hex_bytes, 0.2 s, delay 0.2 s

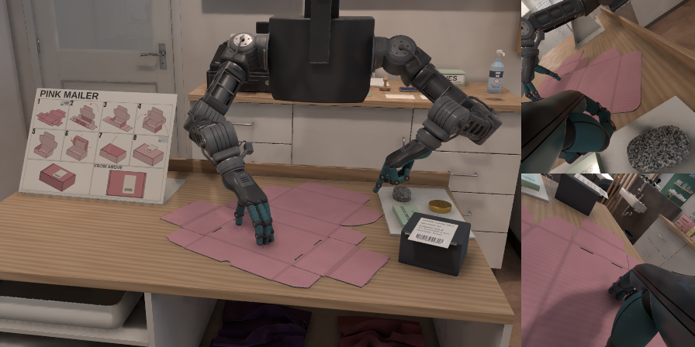R -16 531 1088, 1 100 -2, 62 -2 -79, 96, tips 16 -9 123, 21 106 124, 4 104 125, -13 107 122. L 359 497 1250, 6 100 0, 100 -6 -4, 0, tips 32 -78 95, 28 -106 124, 5 -40 64, -10 -37 59. Base. Camera 547, 0 34 94, 100 0 0

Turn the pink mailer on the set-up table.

8008008008008008000008008008008008008007FE80F8028008008007FE7FD825800800800FFF800800800800800800800800800800800800800800800
